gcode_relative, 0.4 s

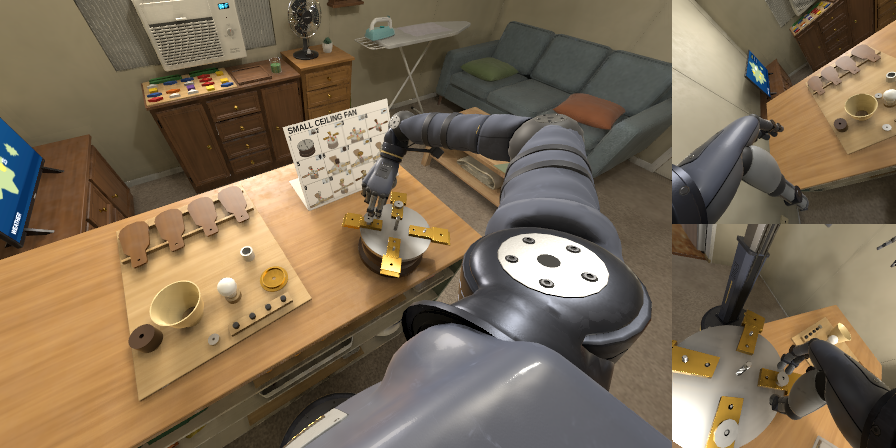R 418 -471 175, 1 0 -100, -32 95 -1, 38, tips 14 20 124, 24 73 125, 6 74 125, -10 41 65, -22 39 59. L 380 332 432, 0 0 -100, -100 0 0, 96, tips 15 12 123, 21 -106 124, 4 -106 125, -13 -107 122, -28 -104 102. Base. Head -40 50. Camera 109 -49 715, 49 -41 -77, -64 -77 0

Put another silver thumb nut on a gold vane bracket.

T1 G91 G1 X6.3 Y86.0 Z-7.6 A0.0 B-0.1 C32.5 S38.5
T1 M100 (ring) 0.0 -1.1 0.2
